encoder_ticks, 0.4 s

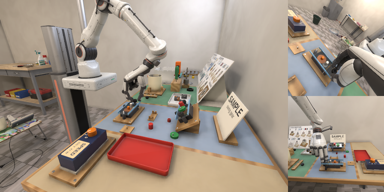R joints 10 36 99 -45 95 131, 492 -160 71, 0 1 -100, -95 -31 -1, 23, tips 21 44 176, 35 87 177, 9 89 177, -14 59 80, -32 59 73. Torso joints 559. Base. Camera 775 -805 340, -31 89 -34, 95 32 -3
2166,2455,3170,1535,3127,3536,23,21,44,176,35,87,177,9,89,177,-14,59,80,-32,59,73,559,0,0,2048

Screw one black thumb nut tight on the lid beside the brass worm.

2088,2326,3392,1358,2836,3397,22,21,44,177,34,87,178,9,87,178,-14,57,94,-30,55,85,559,0,0,2048
